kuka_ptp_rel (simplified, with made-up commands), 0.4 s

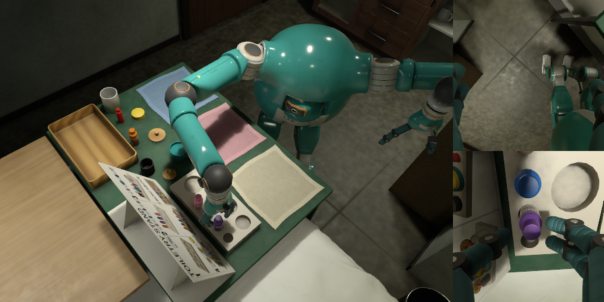R joints 117 66 -80 74 -78 91 76, 613 -260 103, -3 3 -100, -76 65 4, 36, tips 0 -27 146, 12 26 147, -12 26 147. L joints 142 108 -80 133 -57 101 -32, 331 301 223, 0 0 -100, 0 -100 0, 126, tips 0 75 145, 12 -74 147, -12 -74 147. Torso joints 357. Base. Camera 1049 -225 1057, -58 -3 -81, -13 99 5

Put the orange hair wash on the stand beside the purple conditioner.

R: PTP_REL {A1 2.37, A2 5.42, A3 0.51, A4 4.09, A5 1.79, A6 3.00, A7 -0.33}
R: GRIP(36.1)
L: PTP_REL {A1 0.01, A2 -0.03, A3 0.01, A4 0.04, A5 0.02, A6 -0.01, A7 0.07}
